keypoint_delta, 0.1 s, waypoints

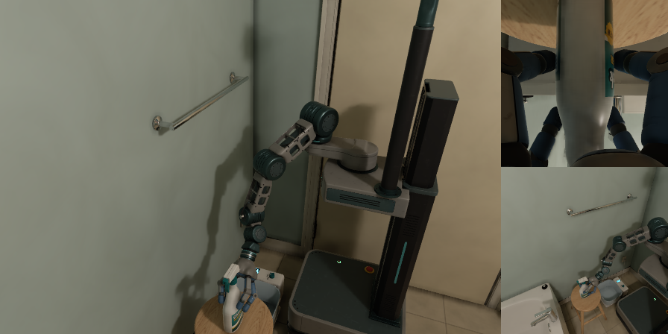R -63 1041 871, -30 57 -76, 51 -58 -64, 78, tips 0 -51 158, 52 0 158, 0 46 158, -48 0 158. Camera 1589, 0 49 87, 100 0 0

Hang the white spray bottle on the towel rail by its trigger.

R499500500504499498499504504i500500500m500496500r504500500
